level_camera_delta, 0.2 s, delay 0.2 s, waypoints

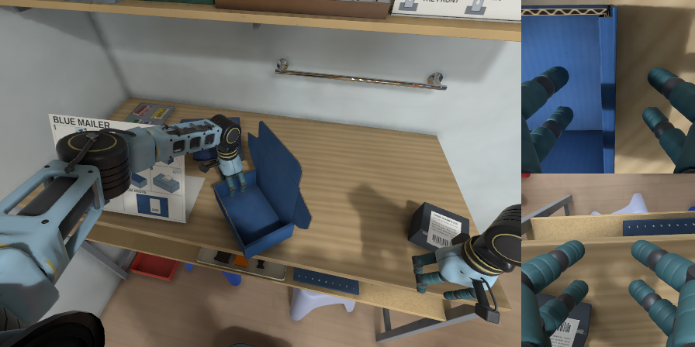R 365 520 148, 0 100 0, -97 0 24, 35, tips 19 -25 131, 19 25 131, -19 26 131, -19 -25 131. L -94 607 487, 1 100 0, -45 0 89, 59, tips 19 38 131, 19 -38 131, -19 -38 131, -19 38 131. Base. Camera 1496, 0 75 66, 100 0 0

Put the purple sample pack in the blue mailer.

R500501500500500500499t500501499i500500500m500500500r500500500 L500491500500500500501t500500500i500499500m500500500r500500500 B500500500
